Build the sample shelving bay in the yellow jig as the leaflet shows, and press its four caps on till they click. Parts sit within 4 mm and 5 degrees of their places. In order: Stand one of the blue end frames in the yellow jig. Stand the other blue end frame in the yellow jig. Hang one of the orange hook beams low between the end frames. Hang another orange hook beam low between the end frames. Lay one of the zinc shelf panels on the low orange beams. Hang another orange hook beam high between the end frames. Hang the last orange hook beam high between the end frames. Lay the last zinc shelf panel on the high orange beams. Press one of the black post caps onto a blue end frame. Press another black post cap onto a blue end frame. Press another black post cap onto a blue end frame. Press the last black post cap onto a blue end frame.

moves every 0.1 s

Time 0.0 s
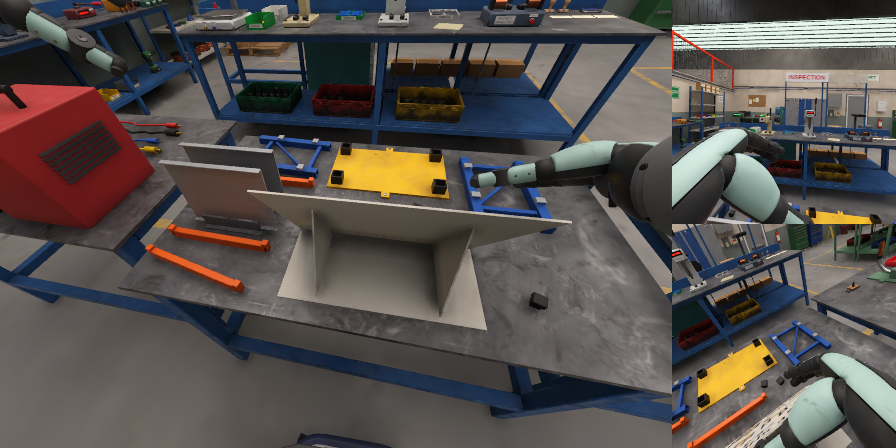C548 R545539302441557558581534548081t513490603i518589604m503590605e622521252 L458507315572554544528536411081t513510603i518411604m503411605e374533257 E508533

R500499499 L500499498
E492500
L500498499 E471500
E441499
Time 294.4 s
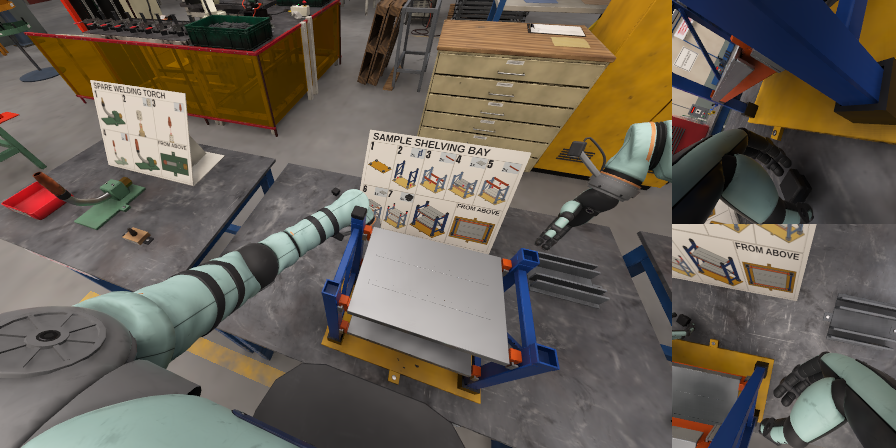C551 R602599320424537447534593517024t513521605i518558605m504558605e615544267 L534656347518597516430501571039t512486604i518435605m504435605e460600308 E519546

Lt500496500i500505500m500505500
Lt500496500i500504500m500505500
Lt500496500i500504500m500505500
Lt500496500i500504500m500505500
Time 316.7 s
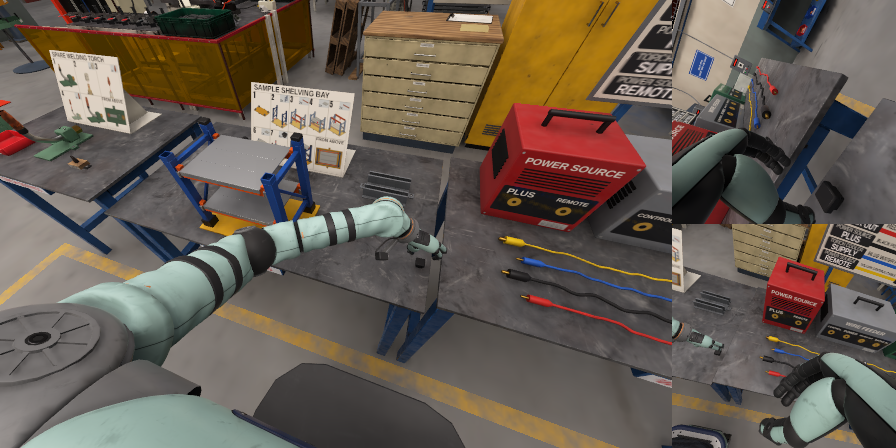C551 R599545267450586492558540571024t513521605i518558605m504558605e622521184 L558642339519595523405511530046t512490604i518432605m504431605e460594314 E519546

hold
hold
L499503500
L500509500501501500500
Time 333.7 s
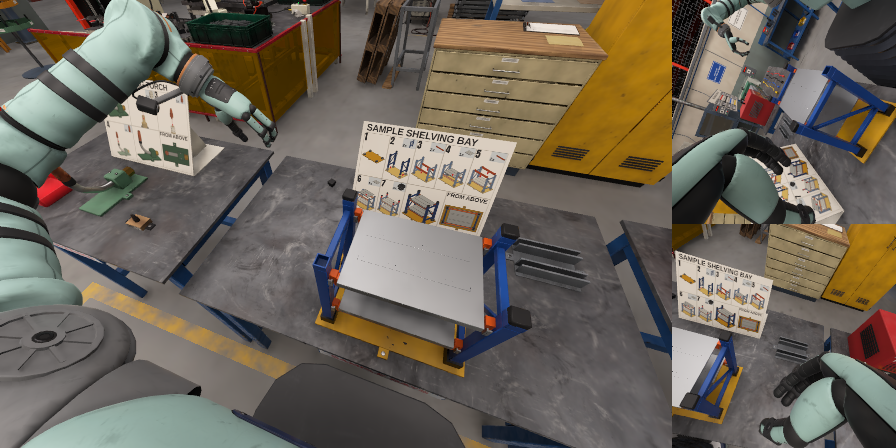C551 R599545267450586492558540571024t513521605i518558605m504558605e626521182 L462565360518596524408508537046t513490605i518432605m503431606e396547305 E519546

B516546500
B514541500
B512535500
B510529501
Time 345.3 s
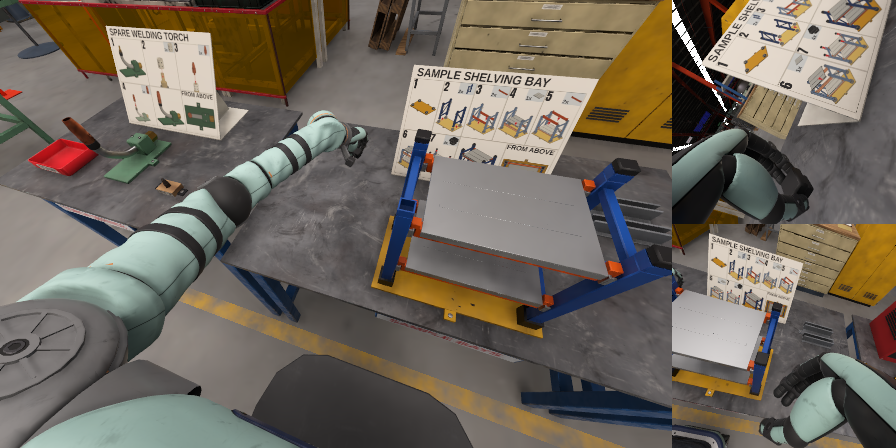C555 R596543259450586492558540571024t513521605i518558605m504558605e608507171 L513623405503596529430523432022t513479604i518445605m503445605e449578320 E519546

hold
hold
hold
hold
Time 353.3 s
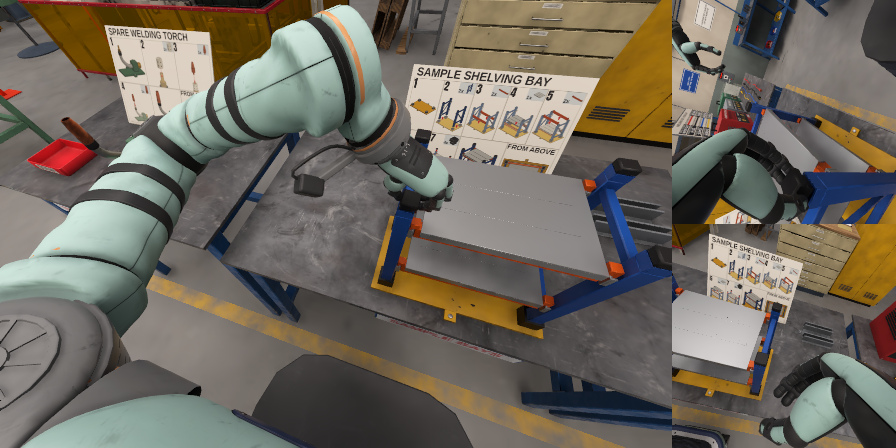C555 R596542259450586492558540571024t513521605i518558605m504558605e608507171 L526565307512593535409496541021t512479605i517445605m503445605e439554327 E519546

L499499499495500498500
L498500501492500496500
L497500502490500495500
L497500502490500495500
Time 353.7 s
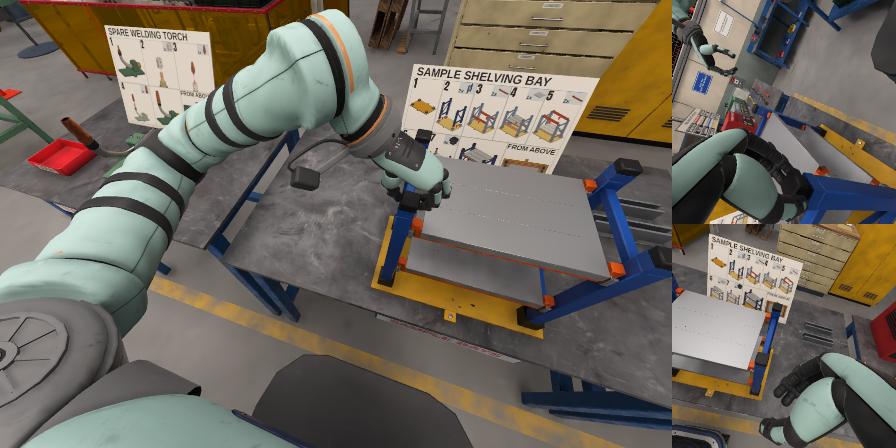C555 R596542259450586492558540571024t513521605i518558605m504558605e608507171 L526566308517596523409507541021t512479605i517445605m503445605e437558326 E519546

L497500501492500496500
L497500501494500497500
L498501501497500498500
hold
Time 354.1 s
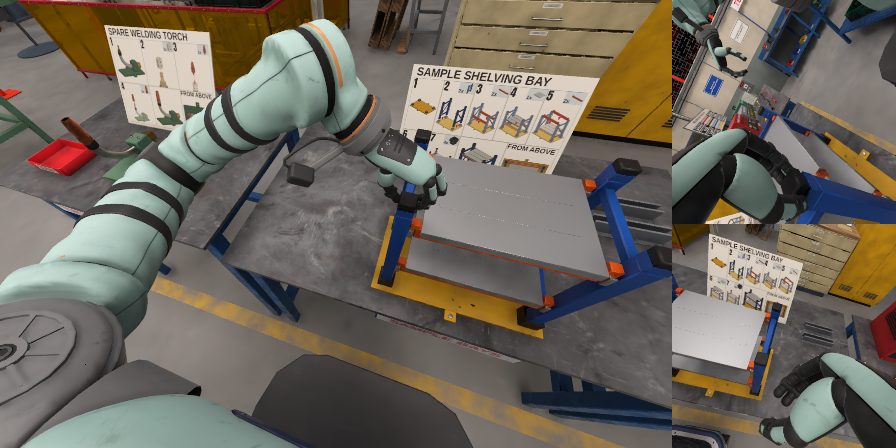C555 R596542259450586492558540571024t513521605i518558605m504558605e608507171 L525567308521597516409513540021t512479605i517445605m503445605e434563325 E519546

hold
hold
L499502500t503473490i500516494m501509496
L499505500t505463482i500524490m501513494
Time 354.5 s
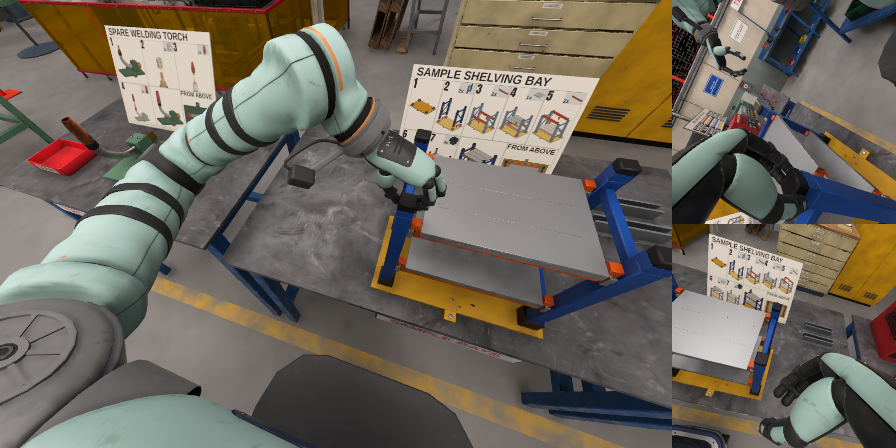C555 R596542259450586492558540571024t513521605i518558605m504558605e608507171 L525567308521596516409513540021t512478604i517446605m504445605e434563325 E519546

L499506499t505462481m501514494
L499508499i500525489
L499510499m500515494
L499511500
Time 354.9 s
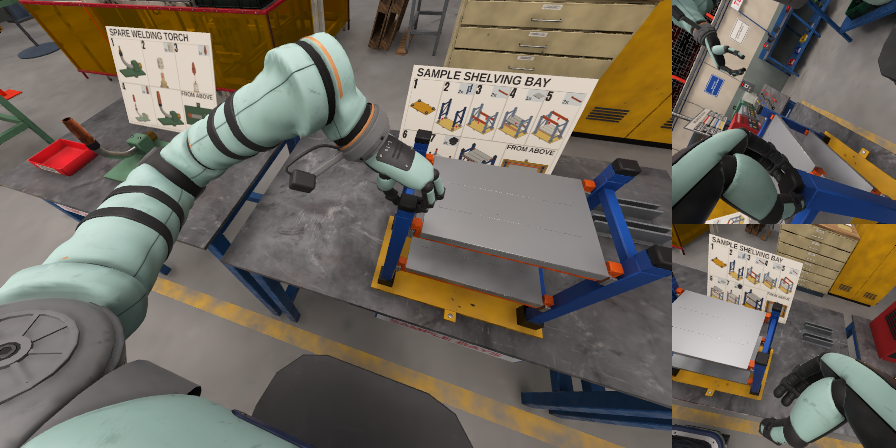C555 R596542259450587492558539571024t513521605i518558605m504558605e608508172 L525569309521596516409514540020t511477604i517445605m503445605e434565325 E519546

L499511500
hold
hold
L500506500
L500502500
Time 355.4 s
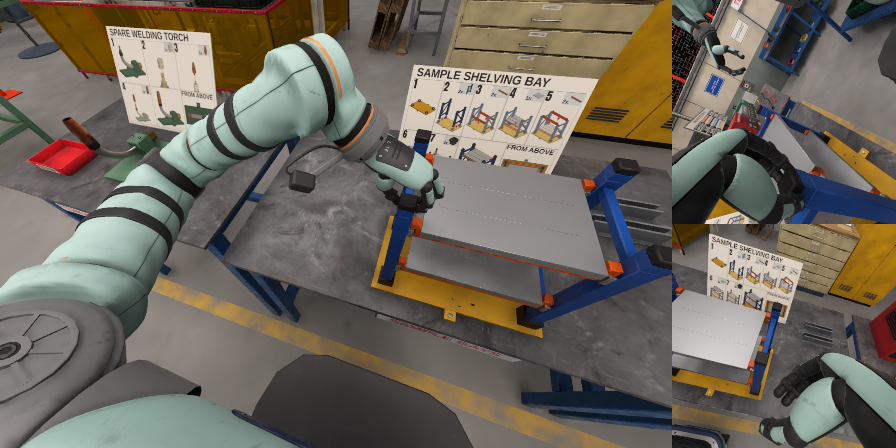C555 R596542259450586492558540571024t513521605i518558605m504558605e609508172 L525569309521596516409513540020t510477604i518445605m503445605e434565325 E519546

L500498500e503502500
L499495499
hold
L499496499
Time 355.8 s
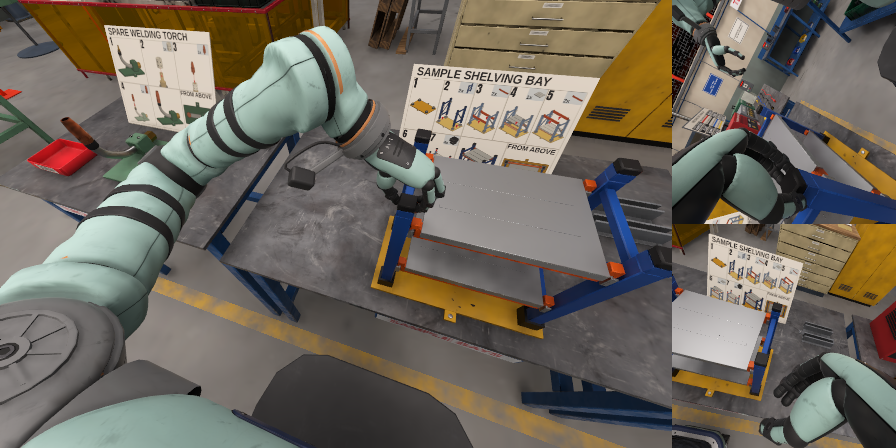C555 R596542259450586492558540571024t513521605i518558605m504558605e608507171 L525568308521597516409513540020t512478604i518445605m503445605e434564324 E519546

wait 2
Lt503470488i499519492m501511495
Lt501489497i499507498m500504498
Lt500501500i500499500m500499500
Lt500501500
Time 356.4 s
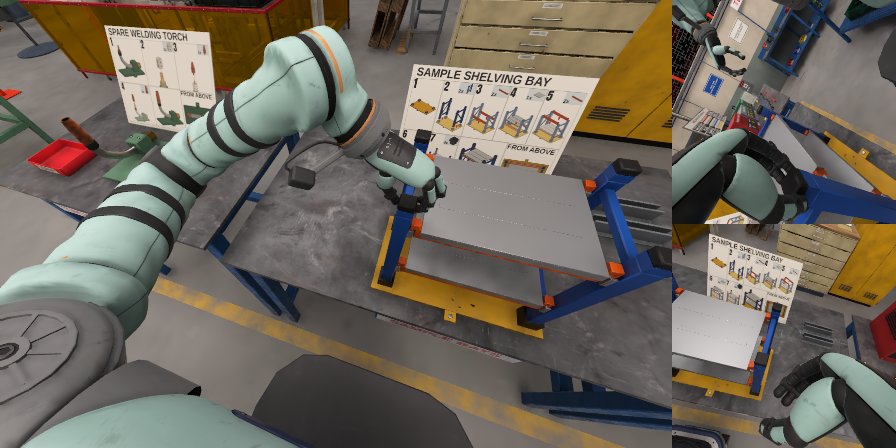C555 R596542259450586492558540571024t513521605i518558605m504558605e608507171 L525568308521597516409513540023t512480604i518445605m503445606e434564324 E519546

Lt500501500i500498500m500498500
Lt500501500i500498500m500498500
Lt500504500i500494500m500494500
Lt500507500i499492500m500492500
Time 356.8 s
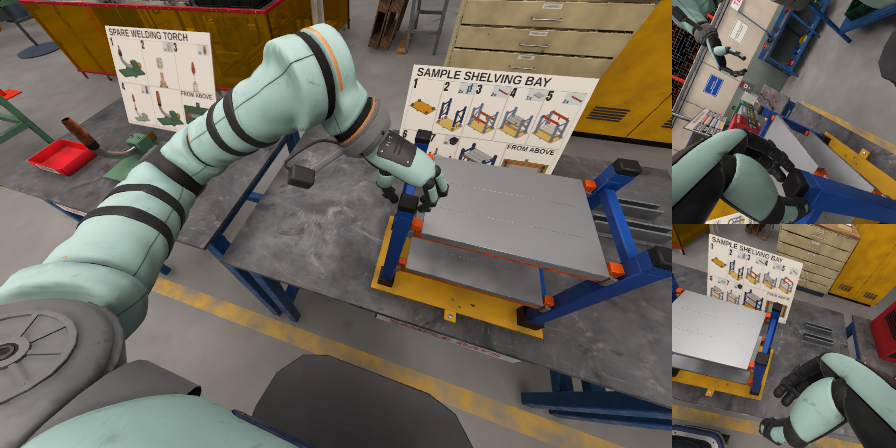C555 R596542259450586492558540571024t513521605i518558605m504558605e608507171 L525567308521596516409513540031t512483604i519440605m503440606e435564325 E519546

Lt500505500i499494500
hold
hold
Lt501500500
L499497499
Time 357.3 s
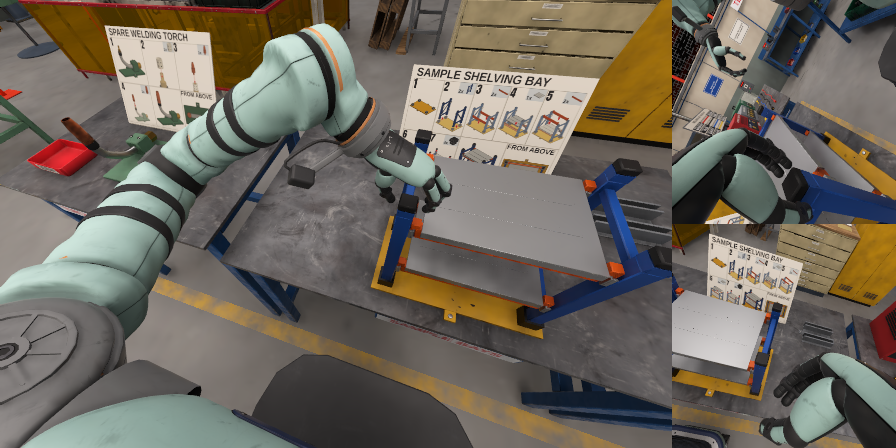C555 R596542259450586492558540571024t513521605i518558605m504558605e608507171 L525567308521597516409513540039t513487604i518435605m503435606e435564325 E519546

L499488498
L499478498
L500476498
L500480498
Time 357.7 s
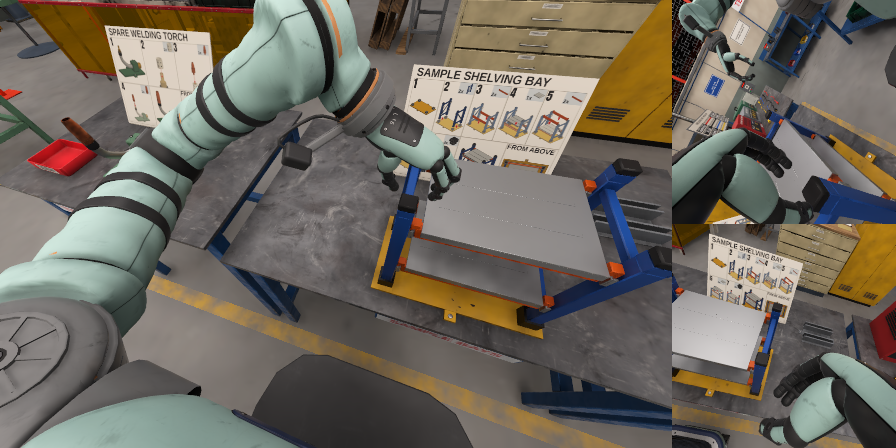C555 R596542259450586492558540571024t513521605i518558605m504558605e608507171 L526560308521597516409513540039t513487604i518435605m503435606e436558326 E519546

L499488498
hold
hold
hold
L494494496
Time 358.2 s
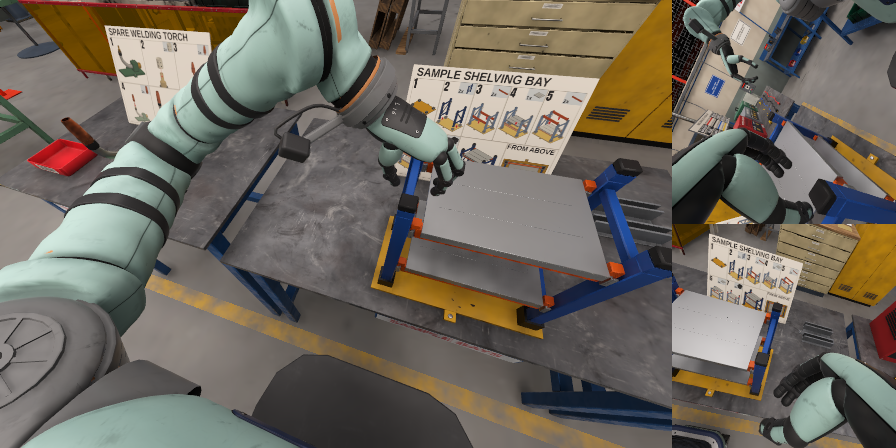C555 R596542259450586492558540571024t513521605i518558605m504558605e608507171 L526557308521597516409513540039t513487604i518435605m503435606e436555327 E519546

L489487492
L483481487
L478476483
L476475482e485481497
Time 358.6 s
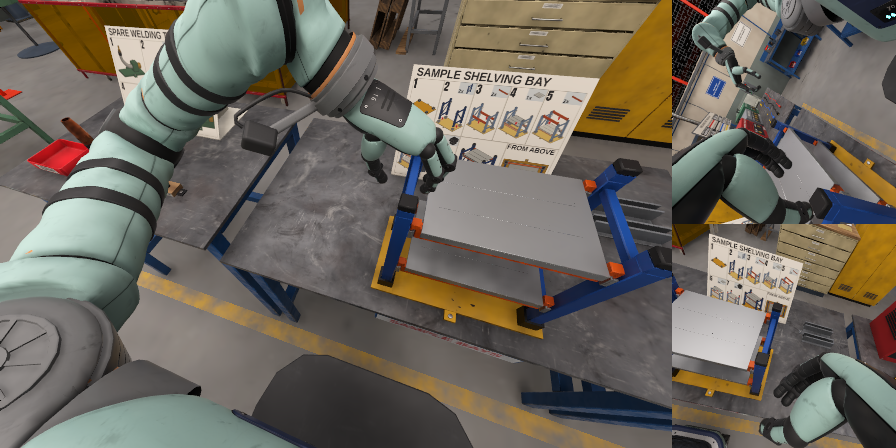C555 R596542259450586492558540571024t513521605i518558605m504558605e608507171 L519550303521596516409513540039t513487604i518435605m503435606e431548326 E519546

L478477484
L484483488
L490488492
L495494496
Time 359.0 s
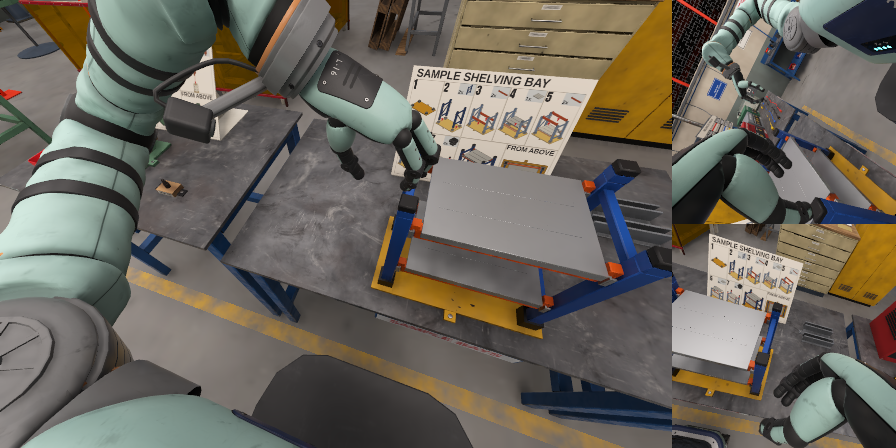C555 R596543259450586492558540571024t513521605i518558605m504558605e608508172 L512543298521596516409513540039t513487604i518435605m503435606e426542325 E519546

hold
hold
L499498499
hold
hold
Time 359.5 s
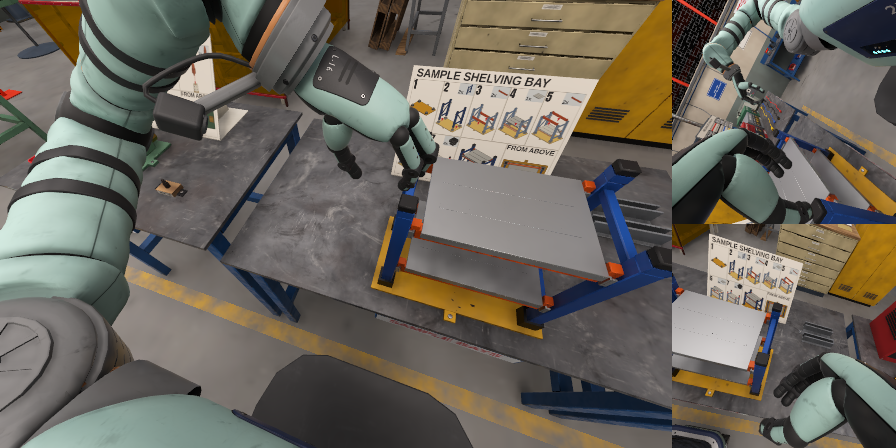C555 R596543259450586492558540571024t513521605i518558605m504558605e608508171 L512543297521597516409513540039t513487604i518435605m503435606e426542325 E519546

hold
hold
hold
hold
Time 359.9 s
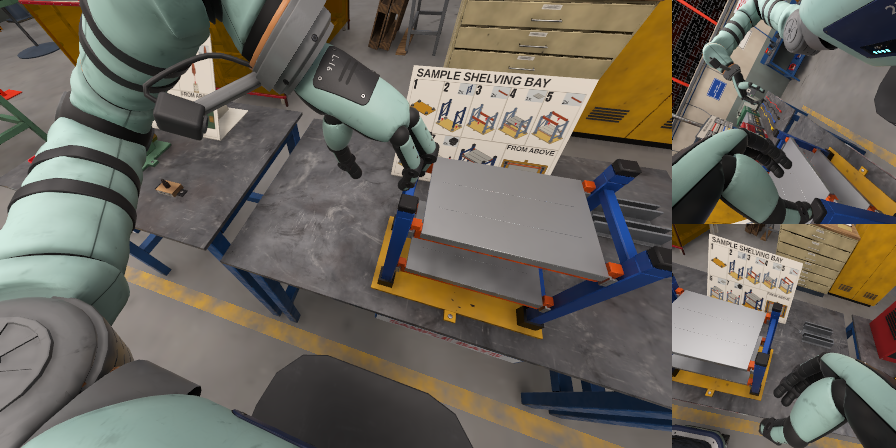C555 R596543259450586492558540571024t513521605i518558605m504558605e608508171 L512543297521597516409513540039t513487604i518435605m503435606e426542325 E519546

hold
hold
hold
hold
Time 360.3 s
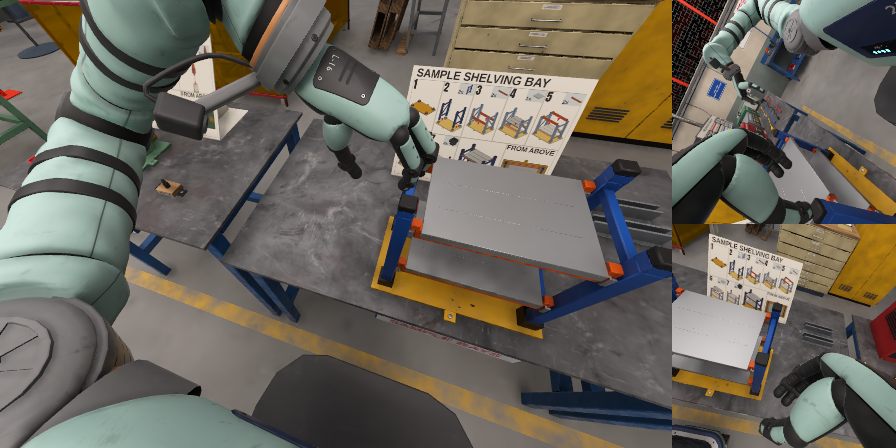C555 R596543259450586492558540571024t513521605i518558605m504558605e608508171 L512543297521597516409513540039t513487604i518435605m503435606e426542325 E519546

done
